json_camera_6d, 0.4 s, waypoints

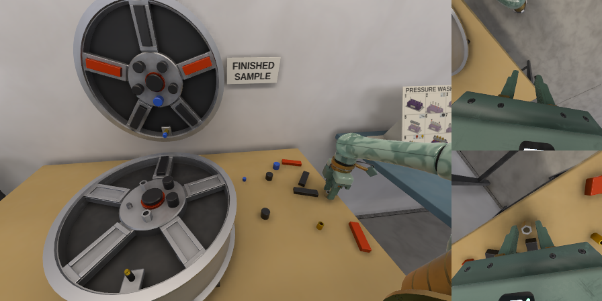R 398 159 661, 1 83 56, -19 55 -81, 36. L -503 257 79, 0 83 56, -67 41 -61, 35. Base. Head -32 34. Camera 526, 0 -83 -56
{"right": {"position": [0.398, 0.159, 0.661], "rotation": [0.982, 0.101, -0.160, -0.189, 0.548, -0.815], "gripper": 0.036}, "left": {"position": [-0.503, 0.257, 0.079], "rotation": [0.739, 0.372, -0.561, -0.674, 0.412, -0.613], "gripper": 0.035}, "base": [0.000, 0.000, 0.000], "head": [-0.553, 0.593]}

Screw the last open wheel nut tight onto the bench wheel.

{"right": {"position": [0.397, 0.159, 0.661], "rotation": [0.982, 0.102, -0.160, -0.190, 0.549, -0.814], "gripper": 0.000}, "left": {"position": [-0.503, 0.257, 0.079], "rotation": [0.739, 0.372, -0.562, -0.674, 0.412, -0.614], "gripper": 0.035}, "base": [0.000, 0.000, 0.000], "head": [-0.552, 0.594]}
